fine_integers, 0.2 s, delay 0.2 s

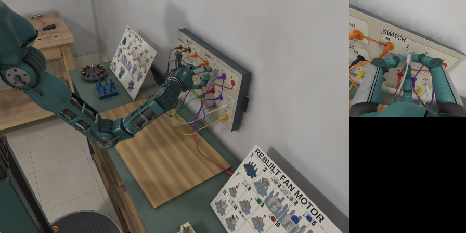R 688 -71 1219, 99 8 -7, 7 -98 -17, 18, tips 0 -17 153, 15 9 153, -15 9 152. Base. Camera 121 -834 1766, 38 67 -63, 88 -48 2
68842,-7050,121906,-21729,978,-20154,1827,0,-1702,15265,1546,892,15263,-1510,872,15233,0,0,0

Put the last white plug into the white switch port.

68651,-7101,122011,-21225,1685,-21289,1758,0,-1712,15265,1545,950,15298,-1410,872,15232,17,0,3
